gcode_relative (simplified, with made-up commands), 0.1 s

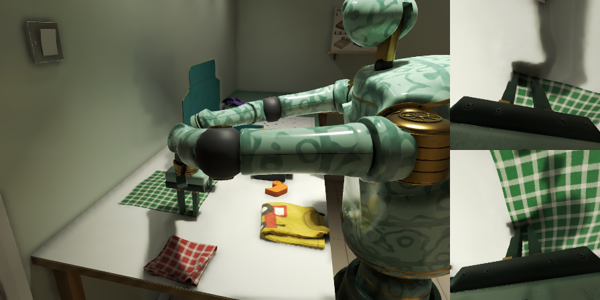R 576 -79 793, 0 -1 -100, 100 2 0, 12. L 577 74 793, 0 -1 -100, 100 0 0, 29. Base. Camera 284 767 1266, 24 -90 -37, -97 -26 0

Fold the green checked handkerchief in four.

T1 G91 G1 X-0.2 Y0.9 Z0.0 A0.0 B0.0 C0.0 S12.4
